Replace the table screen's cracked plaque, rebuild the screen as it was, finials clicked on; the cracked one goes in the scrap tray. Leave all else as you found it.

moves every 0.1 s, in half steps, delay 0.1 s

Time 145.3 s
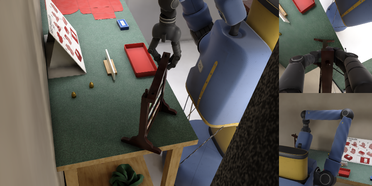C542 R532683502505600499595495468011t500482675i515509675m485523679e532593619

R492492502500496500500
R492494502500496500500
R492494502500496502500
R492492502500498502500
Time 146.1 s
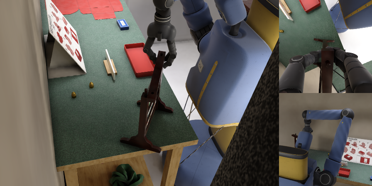C542 R528683504505600499597495476011t500482675i515509676m485523679e533592620

R492494500500496500500e504498501
R492494500500496500500e502498502
R492494502e502498502
R492494502500498502500e502498502
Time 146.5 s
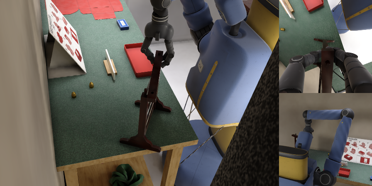C542 R526683504505600499598495479011t500482675i515509676m485523679e533592620

R492494500500496502500e504498501
R492494500500496500500e504498501
R492494500500496500500e502498502
R490494500500496502500i500500501m500467484e502498502
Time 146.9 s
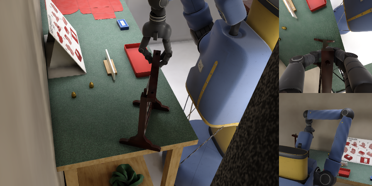C542 R523683505505600500598495483011t500482675i515509676m485523679e534592621

R490494500500496502500e504498501
R492494500500496500500e504498501
R492492500500496500500e502498502
R492492500e502498502
